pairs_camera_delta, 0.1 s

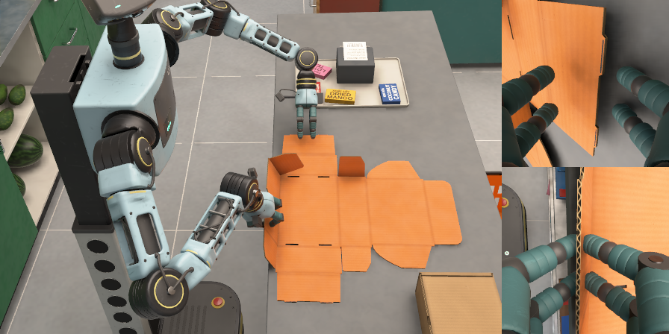R 46 128 1541, 33 36 88, 94 -20 -27, 0, tips 18 -9 128, 19 4 127, -19 5 127, -19 -8 128. L 165 -96 1804, 0 100 2, 8 -2 100, 49, tips 18 33 131, 19 -33 131, -19 -33 131, -19 33 131. Base. Camera 2070, -5 -73 -68

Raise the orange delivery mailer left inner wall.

R: position x=+0 y=+0 z=-1 rotation rx=+0.6 ry=-0.9 rz=+0.3 thumb thumb_x=+0 thumb_y=+19 thumb_z=-11 index index_x=+0 index_y=-27 index_z=-19 middle middle_x=+0 middle_y=-29 middle_z=-21 ring ring_x=+0 ring_y=+33 ring_z=-26 | L: position x=-1 y=+17 z=-18 grip=+1 thumb thumb_x=+0 thumb_y=+0 thumb_z=+0 index index_x=+0 index_y=-1 index_z=+0 middle middle_x=+0 middle_y=+0 middle_z=+0 | base forward=+0 left=+0 turn_left=+0.0
